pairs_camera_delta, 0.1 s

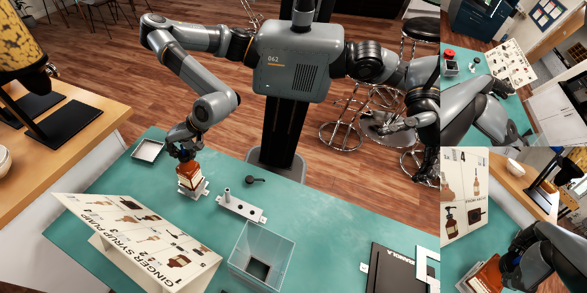R -116 25 721, 6 64 76, -95 -20 24, 36, tips 16 20 123, 26 72 125, 6 72 125, -14 43 56. L 389 13 478, -81 58 -9, -58 -77 28, 96, tips 17 13 122, 29 -106 124, 6 -107 125, -18 -107 121. Base. Camera 1523, -6 -65 -76

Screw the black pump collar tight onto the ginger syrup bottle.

R: position x=+0 y=+0 z=-1 rotation rx=+0.0 ry=-0.3 rz=-0.4 grip=+2 thumb thumb_x=+0 thumb_y=-2 thumb_z=+0 index index_x=+0 index_y=+2 index_z=+0 middle middle_x=+0 middle_y=+2 middle_z=+0 ring ring_x=+0 ring_y=-1 ring_z=+0 | L: position x=+0 y=+0 z=+0 | base forward=+0 left=+0 turn_left=+0.0
